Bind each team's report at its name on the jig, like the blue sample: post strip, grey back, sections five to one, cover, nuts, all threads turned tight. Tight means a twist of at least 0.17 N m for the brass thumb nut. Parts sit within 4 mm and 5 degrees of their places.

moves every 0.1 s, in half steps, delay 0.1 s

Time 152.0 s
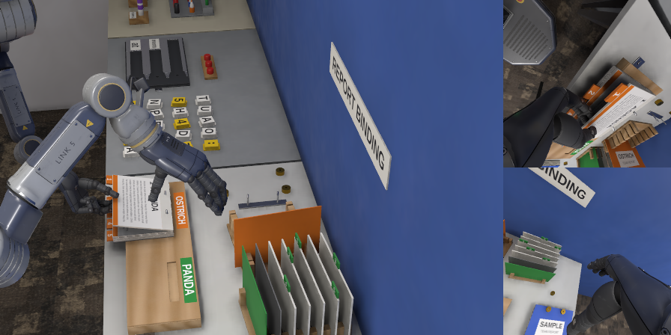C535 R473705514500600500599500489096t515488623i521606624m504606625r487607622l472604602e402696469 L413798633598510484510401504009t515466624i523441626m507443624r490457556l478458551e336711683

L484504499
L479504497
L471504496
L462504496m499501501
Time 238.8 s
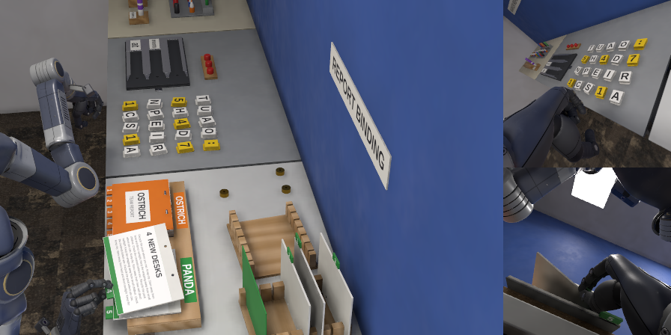C535 R419804561586479546478402495000t515542623i522549624m507554625r490543556l478542550e382799474 L387785702500600500456500410017t517476606i517430607m506456574r490460566l478460559e393779622

hold
hold
R495494498
R488488497
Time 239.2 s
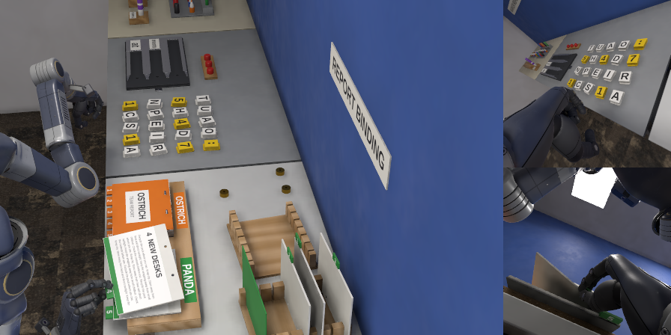C535 R419804561586479546478402495000t514542623i522549624m507554625r490543556l478542550e382799474 L388785702500600500456500410017t517476606i517430607m506456574r490460566l478460559e393779622

R482488495
R479492494
R479498494498500501500
R479502494496498500500
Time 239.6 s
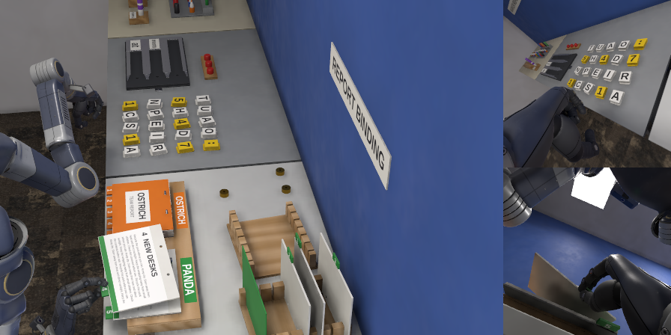C535 R416802560586479545478402495000t514542623i522549624m507554625r490543556l478542550e382798472 L387785702500600500456500410017t517476606i517430607m506456574r490460566l478460559e393779622

R479510494490498503500t504517493i499493497
R479516494485500505500t504515494i499494497m498489494
R484518494479500508500t504517493m498486492
R487522495478498509500t504515494i499496498m498487493
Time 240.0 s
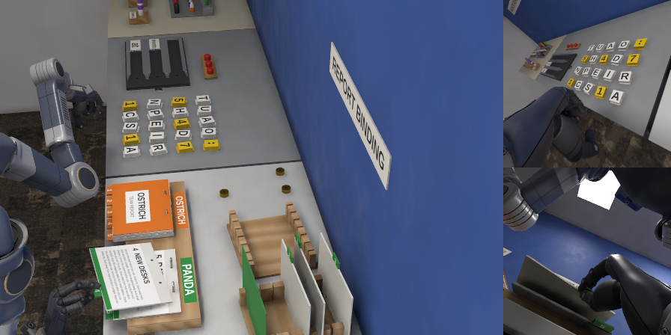C535 R412805560587484547481402503000t515542623i523548624m507555626r490543556l478542550e381797469 L388785702500600500456500410017t517476606i517430607m506456574r490460566l478460559e393779622

R491520495479498508500t503512496i499497499m498489494
R496516495486498507500m496489494
R498510496493500504500t504514495i499496498
Ri499497498
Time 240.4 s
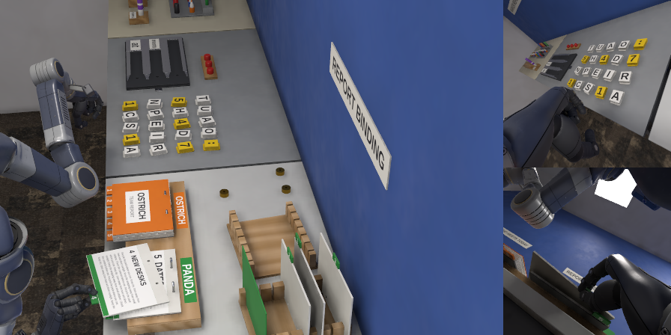C535 R410809559587497550486402517000t514541624i523548624m508554626r490543556l478542550e378795464 L387785702500600500456500410017t517476606i517430607m506456574r490460566l478460559e393779622

R499500498500500500500i499496498
R499498498t505515494
Rt504511496i499497499m499491496
Rt501504499i500499500m500497499
Rt500499500i500501500m500501500
Rt499498500i500503500m500502500
Rt499497500i500504500m500503500
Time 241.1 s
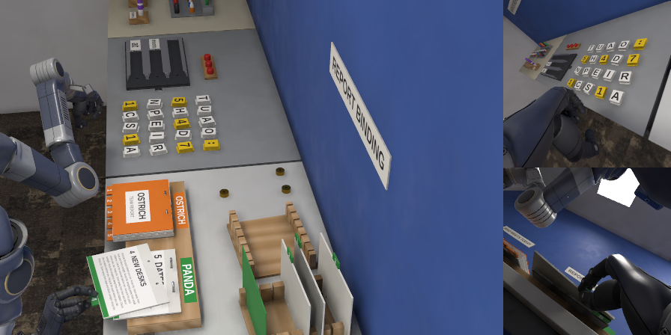C535 R410810559587498550487403519000t515541624i523549624m507555626r490543556l478542550e378795464 L388785702500600500456500410017t517476606i517430607m506456574r490460566l478460559e393779622

Rt500496500i500505500m500504500
Rt500490500i501511501m500508500r500498504l500499504
Ri501511501m499507499r500499503l500499503
Rt500494500r500498507l501498506
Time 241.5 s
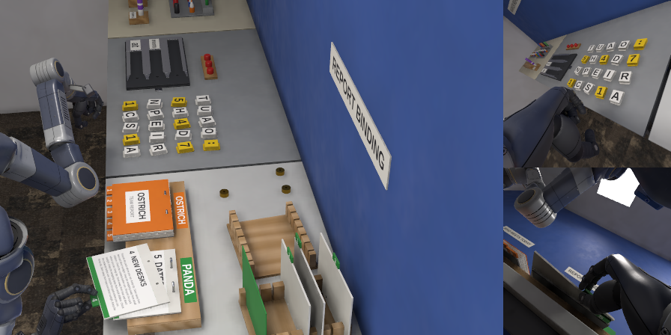C535 R410810559587498550487403519007t515535624i523555624m507560626r490542556l478541551e378795464 L388785702500600500456500410017t517476606i517430607m506456574r490460566l478460559e393779622

Ri500504501r500499504l500499503
hold
Rr500500502l500500502
Rr500500502
R498500501504498503500r500500502
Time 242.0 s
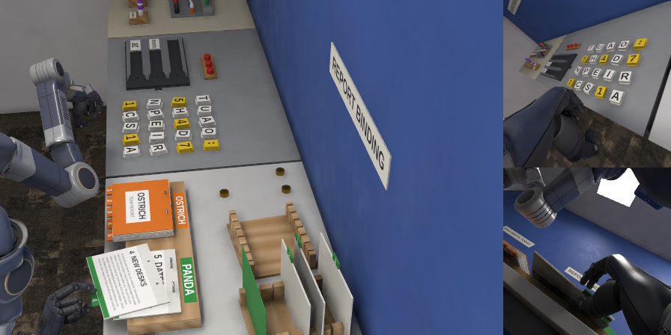C535 R410810559587498550487403519020t515529624i524564625m506564625r490540563l478540557e378795464 L388785702500600500456500410017t517476606i517430607m506456574r490460566l478460559e393779622

R498500505507496505500r500500502l501500502
R498500510512492510500r500500502
R498500514515490513500
R497500517520488515500
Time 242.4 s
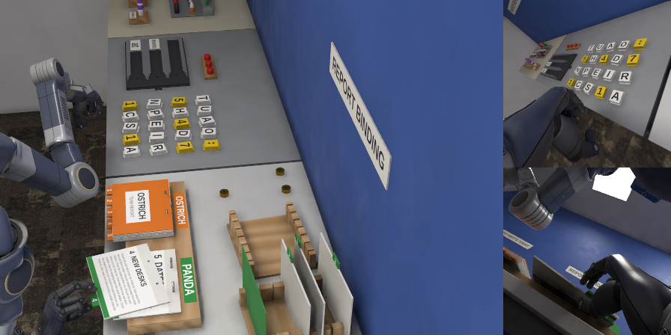C535 R410810561585499553492401512020t515529624i524564625m506564625r490540565l479539559e379795465 L388785702500600500456500410017t517476606i517430607m506456574r490460566l478460559e393779622

R498500519520488515500
R503500516512492510500
R510500511
R510498506
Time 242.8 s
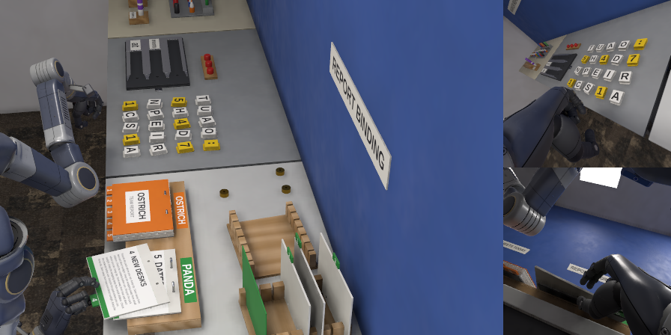C535 R410810566581500559500400500020t515529624i524564625m506564625r490540566l479540559e382798469 L388785702500600500456500410017t517476606i517430607m506456574r490460566l478460559e393779622

R506498504
R503500501
hold
hold
hold
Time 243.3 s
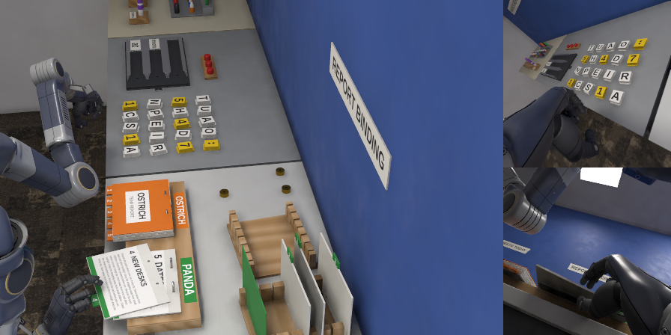C535 R412810567581500559500400500020t515529624i524564625m506564625r490541566l479540559e382798470 L388785702500600500456500410017t517476606i517430607m506456574r490460566l478460559e393779622

Rt500505500i500495500m500496500
hold
Ri500495500m500496500
R499498498t500504500i500494500m500496500
Rt500504500i500495500m500496500
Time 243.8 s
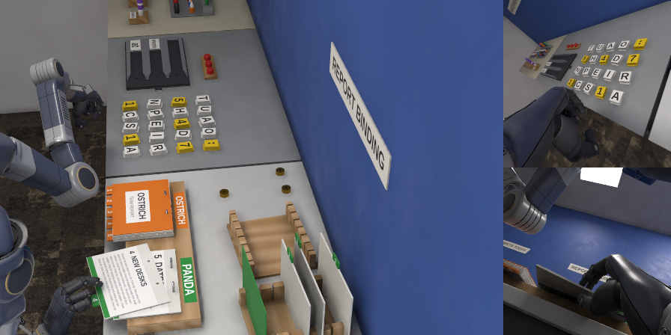C535 R412810567581500559500400501010t515534624i524559626m506560625r490541566l479540559e382798470 L388785702500600500456500410017t517476606i517430607m506456574r490460566l478460559e393779622

Ri500494500m500496500
Rt500504500i500499499m500495500
Rt500504500m500496500
Rt500504500m500495500
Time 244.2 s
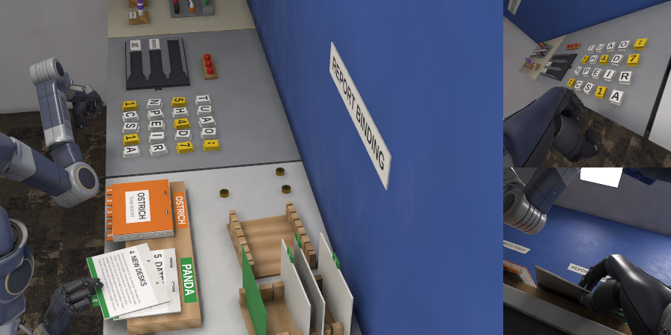C535 R412810567581500559500400500002t515538624i524555626m506555625r490541566l479540559e382798470 L387785702500600500456500410017t517476606i517430607m506456574r490460566l478460559e393779622

Rt501504499i499495499m500498499
Rt502512495i498490497m499494496r500500498l500500498
Rt503521491i497487496m499490494r500500497
Rt503522490i497487495m499489494l501500497
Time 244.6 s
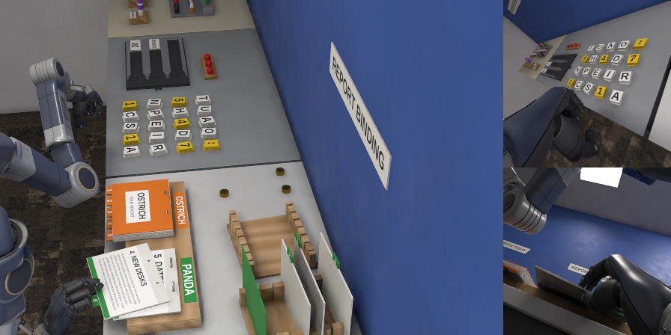C535 R412810567581500559500400501000t515539624i524554625m506554625r490541565l479540558e382798470 L388785702500600500456500410017t517476606i517430607m506456574r490460566l478460559e393779622

Rt502522490r500500497
Rr500500497l501501498
R498498496l500500498
Rr500500497l500500498
hold
